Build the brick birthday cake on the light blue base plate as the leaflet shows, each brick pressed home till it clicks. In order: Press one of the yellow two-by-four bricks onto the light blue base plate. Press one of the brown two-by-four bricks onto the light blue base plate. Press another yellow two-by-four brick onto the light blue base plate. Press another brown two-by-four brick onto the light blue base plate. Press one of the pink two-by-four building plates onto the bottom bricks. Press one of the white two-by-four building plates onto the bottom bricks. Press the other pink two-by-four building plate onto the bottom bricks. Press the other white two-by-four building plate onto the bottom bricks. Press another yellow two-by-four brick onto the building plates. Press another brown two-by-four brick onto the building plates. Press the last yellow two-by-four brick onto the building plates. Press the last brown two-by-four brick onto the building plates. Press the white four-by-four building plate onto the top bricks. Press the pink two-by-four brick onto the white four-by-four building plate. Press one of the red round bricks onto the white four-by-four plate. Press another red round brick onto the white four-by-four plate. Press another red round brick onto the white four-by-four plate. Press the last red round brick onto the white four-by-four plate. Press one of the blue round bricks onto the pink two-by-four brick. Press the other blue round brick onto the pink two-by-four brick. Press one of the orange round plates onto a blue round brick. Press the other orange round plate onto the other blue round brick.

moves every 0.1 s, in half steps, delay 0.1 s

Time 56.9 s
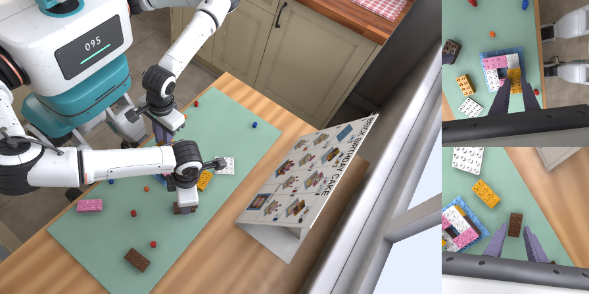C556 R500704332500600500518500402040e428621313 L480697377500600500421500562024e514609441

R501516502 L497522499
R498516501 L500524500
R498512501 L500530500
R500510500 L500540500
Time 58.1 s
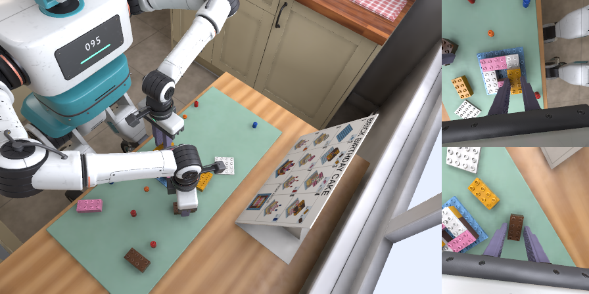C556 R499708332500600500518500402040e429623313 L480701377500600500421500561024e514611440

hold
hold
hold
hold
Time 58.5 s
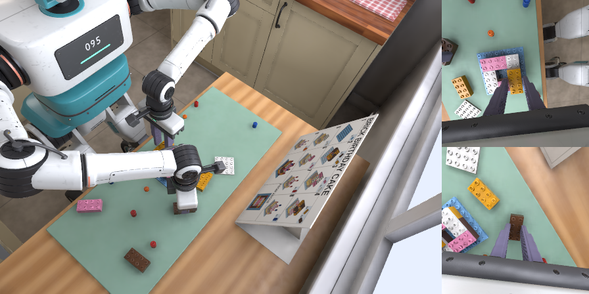C556 R499708332500600500517500401024e429623313 L480701377500600500421500561035e514611440

R500498500 L503498501
R492490495500502500500 L514488507
R482480490500508500500 L530476517500498500504
R464476480500516500500 L558478532500496500500
R446474475500522500500 L586486545500494500500e524496570
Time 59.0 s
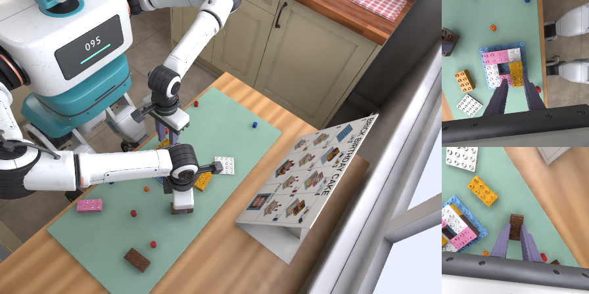C556 R495705329500600500511500401024e424620310 L487697381500600500420500560039e517610447

R438472485501526502500 L599494551500494500500e524502578
R439468501499526503500 L601498547500494500500e519508571
R455470526499526503500 L604500540502494499500
R473472551501526502500e493468507 L606500532502494499500
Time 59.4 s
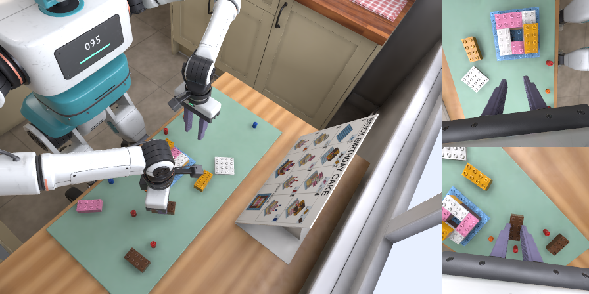C556 R484699328501600500493500400024e415615306 L506696390500600500418500557039e521610460

R492476565501526502500 L608504521
R505480571500526500500 L610506508500494500500
R512486571500526500500 L608510488
R516490570501526502500 L600512467501494497500
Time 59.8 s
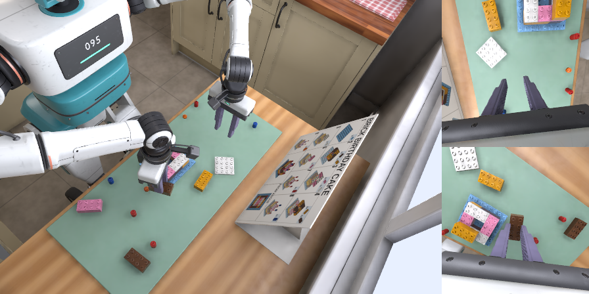C556 R483694345500600500471500404024e419608310 L533697393499600500415499553039e523616466

R519492571501526502500 L584514439501494497500
R521492570500526500500 L569516418501494497500
R524492570502526499500 L546518413
R524494568502526499500 L526520419498496497500
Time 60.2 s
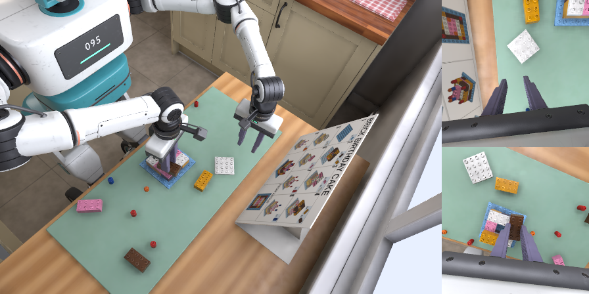C556 R487692358499600500455499411024e426606317 L548700380499600501413498549039e522622452

R523500561500524500500 L513518442
R520502554499520498500 L504514466499498498500
R514504536501512497500
R506504517502506499500
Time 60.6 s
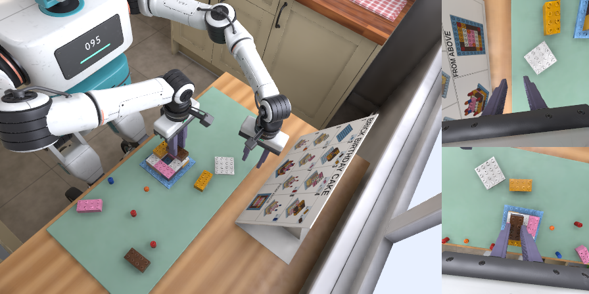C556 R492692372500600500440500420024e435605326 L551704370499600501412499548039e516628436

R502504506
R501502502
hold
hold
R500518500500502500500e503500505
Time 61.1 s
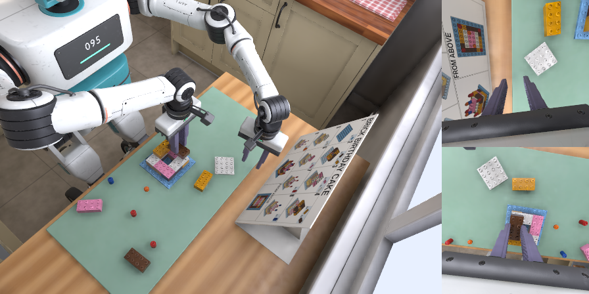C556 R492693373500600500439500421024e436605327 L550704370500600500412500548039e516628436

R500532500
R498530501
R498522501
R498520501
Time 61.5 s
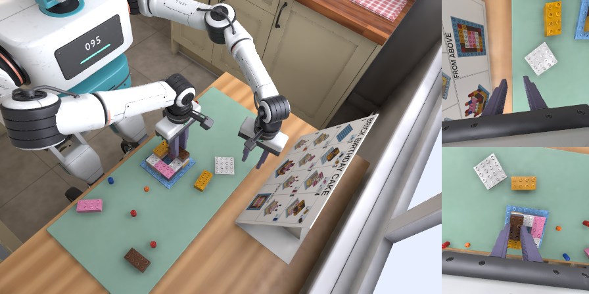C556 R492698373500600500439500421024e437607327 L550704370500600500412500548039e517628436

R498522501
R500530500
R500540500
R500520500 L502504499
